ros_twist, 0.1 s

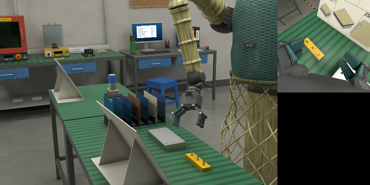R 673 -46 947, 58 20 -79, 9 -98 -18, 112. Base. Camera 1854 771 1468, -71 -66 -25, -68 74 -2

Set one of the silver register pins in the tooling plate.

twist: {linear: {x: -0.005, y: 0.038, z: -0.034}, angular: {x: -0.23, y: -0.30, z: 0.41}}
gripper: {position: 0.112}
cmd_vel: {linear: {x: 0.000, y: 0.000}, angular: {z: 0.00}}
